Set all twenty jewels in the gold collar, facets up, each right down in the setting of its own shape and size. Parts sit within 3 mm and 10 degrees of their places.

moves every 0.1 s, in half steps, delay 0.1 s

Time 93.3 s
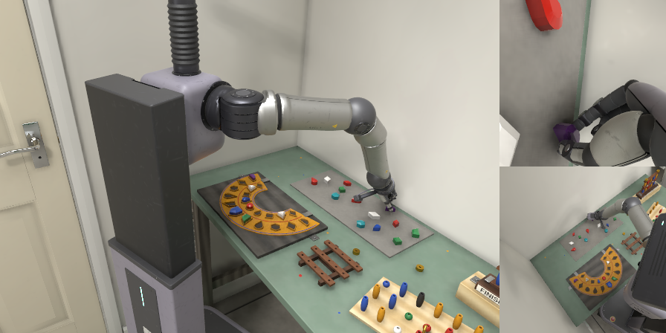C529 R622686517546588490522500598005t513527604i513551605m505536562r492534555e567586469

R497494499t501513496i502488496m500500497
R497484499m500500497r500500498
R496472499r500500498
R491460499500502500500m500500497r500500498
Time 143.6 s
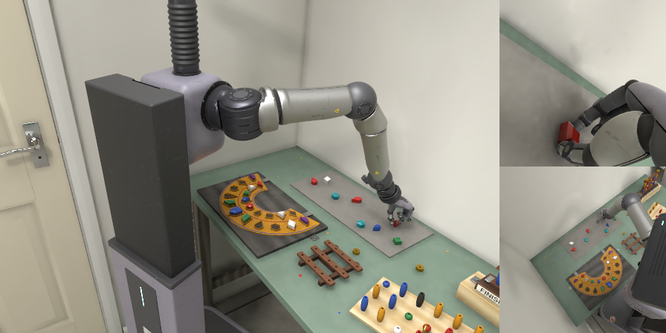C529 R620686496500600500599500516006t512526604i513551605m505537562r492534555e566577472

R498496501m500500497
R498486501r500500498
R496472501499498498500m500500497r500500498
R490458501499496498500
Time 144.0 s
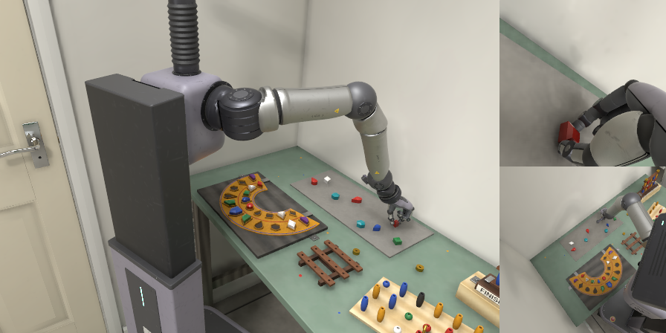C529 R620686496500600500599500516005t512526604i513550605m505537558r492534552e566577472

R478450503500492500500m500500497r500500498
R449452506500482500500
R416456508498472501500i502489496m500500498r500500498
R377470515498458501500e499454433
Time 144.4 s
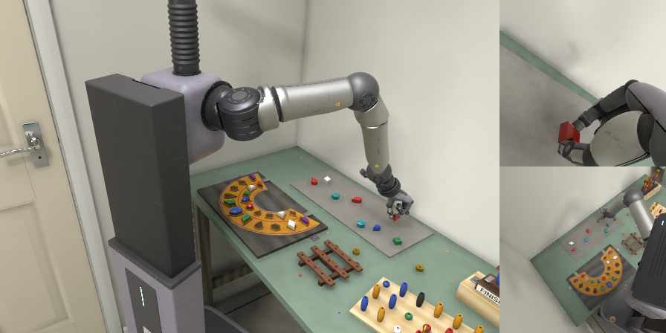C529 R618679497500600500598500520005t512526604i513550605m505537555r492534550e566570469

R349480520498448501500m500501498r500501498
R329490524501440502500
R323494524501436502500
R319496526501436502500
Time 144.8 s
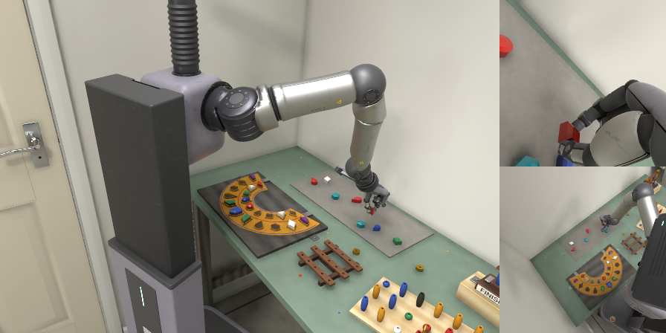C529 R597675499500600498590500544005t512526604i513550605m505538553r492535548e566563460

R318498524501436502500t502512496r500501499
R318500524501436504500e503510510
R322502523499436504500e504520524
R332506521499442504500
